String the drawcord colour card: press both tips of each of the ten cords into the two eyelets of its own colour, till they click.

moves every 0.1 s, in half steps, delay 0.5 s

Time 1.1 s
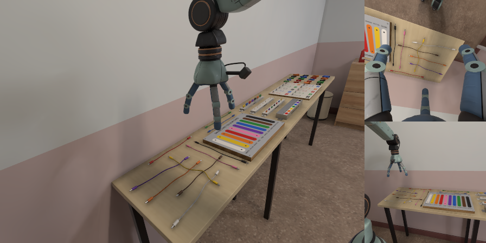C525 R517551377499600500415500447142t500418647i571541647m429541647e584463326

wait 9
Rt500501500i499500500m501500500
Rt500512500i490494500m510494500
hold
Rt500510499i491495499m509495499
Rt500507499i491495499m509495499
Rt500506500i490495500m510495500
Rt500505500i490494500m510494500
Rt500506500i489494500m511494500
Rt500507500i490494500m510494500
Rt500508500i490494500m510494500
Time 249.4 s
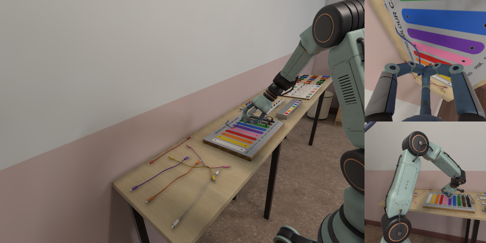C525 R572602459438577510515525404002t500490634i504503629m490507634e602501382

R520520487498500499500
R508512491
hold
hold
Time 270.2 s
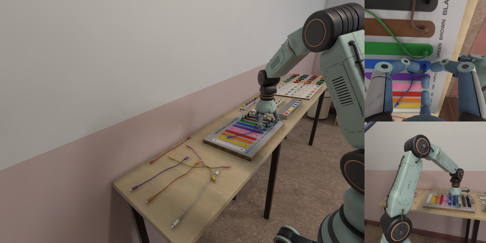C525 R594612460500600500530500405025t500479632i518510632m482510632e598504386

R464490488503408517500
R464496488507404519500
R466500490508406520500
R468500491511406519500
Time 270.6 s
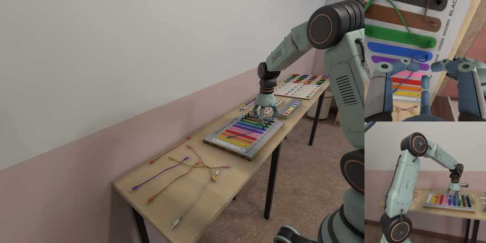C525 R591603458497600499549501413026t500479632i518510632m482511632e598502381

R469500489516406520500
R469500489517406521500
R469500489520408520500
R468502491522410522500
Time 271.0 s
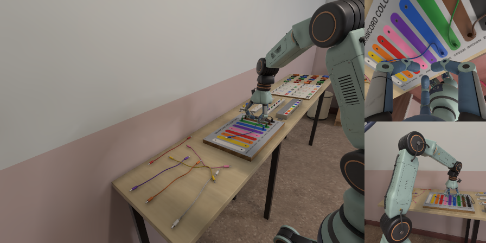C525 R582600456487599497593511464025t500480632i518510632m482511632e598501379

R468500491523410523500
R468500491526408522500
R467502488531410523500
R467502488532412524500
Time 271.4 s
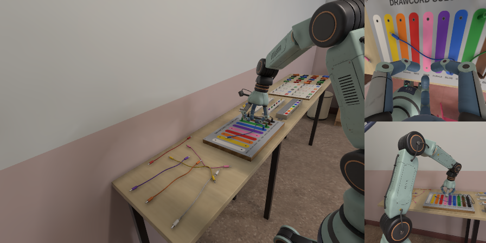C525 R575600453476597495591524534025t500480632i518510632m482511632e598501379

R466502490534414525500
R464504488536414526500
R461508486538416525500
R461514486539422524500
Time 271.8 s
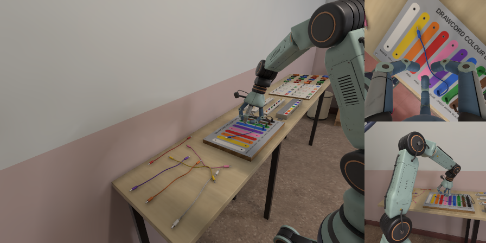C525 R567600451464593492535522591025t500480632i518510632m482511632e598501380

R471520490529442517500
R482522495517466511500
R492514497508484506500
R498506499503496502500
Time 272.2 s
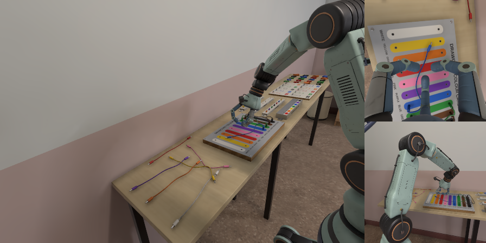C525 R560600449455589490478500597025t500480632i518510632m482511632e597502380

hold
hold
R488512499i499500500m501499500
R477524499500502500500t500505497i493496496m507496496
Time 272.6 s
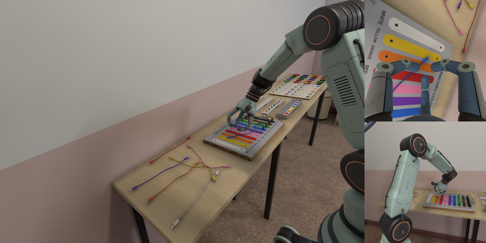C525 R553605446449585488439475575025t500480632i518510632m482511632e596503383

R471534500t500503500i497498500m503498500
R473538501500502500500t500507496i491494494m510495494
R483536501t500498501i501501501m499501501
R493524500t500498502i502501502m498501502
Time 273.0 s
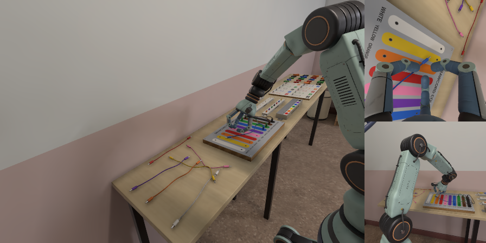C525 R552605446448585488439473575025t500480632i518510632m482511632e596503383

R498512499
Ri502501502
hold
Rm498501502
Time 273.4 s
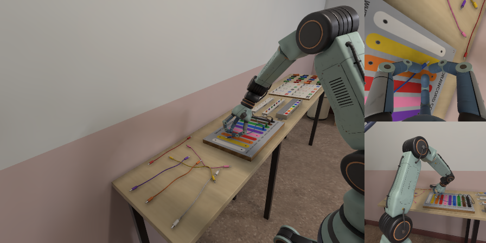C525 R547612446448585488440474576015t500484631i513507630m487508630e593506386

Rt500505500i496498500m503498501
hold
Rt500505500i496498500m504497500
R500502500t500504500i496497500m504497500
Rt500504500i496497500m504497500
Rt500499500i496497500m499499500
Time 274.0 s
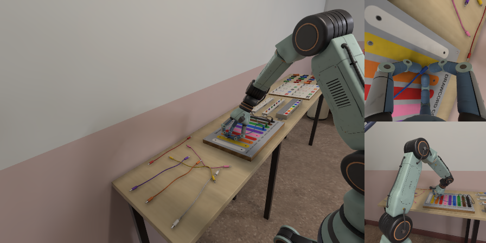C525 R546615446448585489440474576017t500483632i515509632m486508632e593507388

Rt500501499i499500500m501498499
Rt500503497i498499498m504496496
Rt500505497i497499498m506495496
Rm506495495
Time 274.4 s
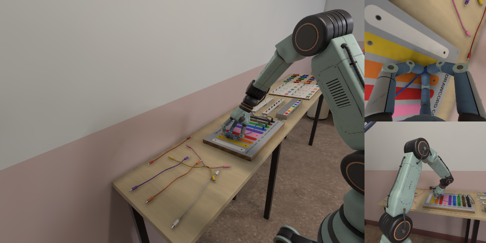C525 R546615446448585489440474576007t500488633i510506633m490507633e593507388

Rt500505497
Ri500500501m505494496
Rt500504498i501501502m504495497
Rm504494496
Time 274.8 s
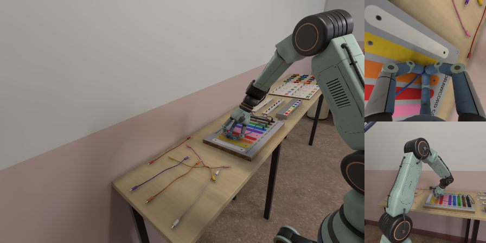C525 R546615446448585489440474576006t500488633i508504632m490507633e593507388

Rt500504497
Ri500500501m505493495
Rt500505496m505493494
hold
